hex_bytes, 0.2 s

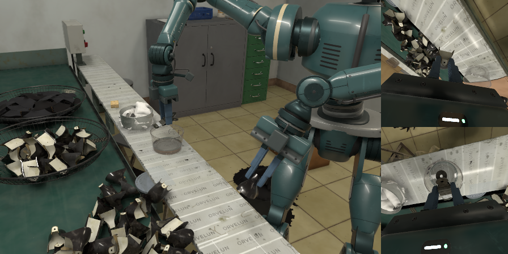R -75 418 952, 5 100 2, 46 -1 -89, 30. L 143 382 568, -46 88 -12, 77 33 -55, 19. Camera 1278, 0 42 91, 100 -1 0

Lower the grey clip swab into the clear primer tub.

8217EB88E800800800FFF800800800800800800FED
